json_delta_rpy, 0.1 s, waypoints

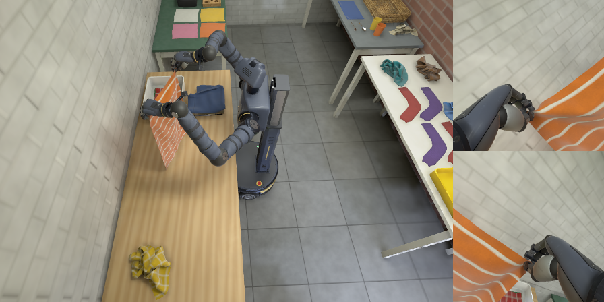R 474 47 549, 49 -7 -87, 86 -12 50, 0, tips 16 49 121, 22 57 125, 4 53 124, -13 51 122, -28 53 109. L 553 352 547, 46 -16 -87, -82 28 -49, 0, tips 16 -46 122, 22 -58 126, 4 -53 124, -12 -50 122, -27 -52 110. Base. Camera 152 1093 1423, 3 -53 -85, -100 -4 -1

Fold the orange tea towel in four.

{"right": {"position": {"x": 0.6, "y": 0.1, "z": 0.3}, "rotation": {"roll": 0.0, "pitch": -0.1, "yaw": -0.1}, "thumb": {"thumb_x": 2.6, "thumb_y": 20.1, "thumb_z": -11.0}, "index": {"index_x": -2.4, "index_y": -15.5, "index_z": -6.6}, "middle": {"middle_x": 0.0, "middle_y": -4.1, "middle_z": -2.2}, "ring": {"ring_x": 0.0, "ring_y": 0.9, "ring_z": 0.0}, "little": {"little_x": 0.1, "little_y": 0.0, "little_z": 0.0}}, "left": {"position": {"x": 1.1, "y": 0.2, "z": 0.0}, "rotation": {"roll": 0.1, "pitch": 0.0, "yaw": 0.1}, "thumb": {"thumb_x": 3.3, "thumb_y": -22.0, "thumb_z": -11.2}, "index": {"index_x": -1.4, "index_y": 18.8, "index_z": -8.3}, "middle": {"middle_x": 1.2, "middle_y": 4.3, "middle_z": -1.7}, "ring": {"ring_x": 0.0, "ring_y": 0.1, "ring_z": 0.0}}, "base": {"forward": 0.0, "left": 0.0, "turn_left": -0.1}}
